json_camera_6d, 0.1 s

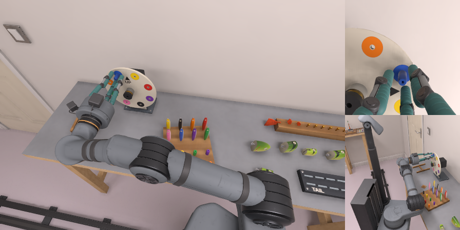R -215 -138 639, 17 -78 60, -64 -55 -53, 29. Base. Camera 669, 0 -61 -79
{"arm": {"position": [-0.215, -0.138, 0.639], "rotation": [-0.745, 0.293, 0.600, -0.645, -0.549, -0.532], "gripper": 0.029}, "base": [0.000, 0.000, 0.000]}

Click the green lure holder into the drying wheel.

{"arm": {"position": [-0.216, -0.133, 0.634], "rotation": [-0.744, 0.293, 0.600, -0.645, -0.549, -0.532], "gripper": 0.029}, "base": [0.000, 0.000, 0.000]}
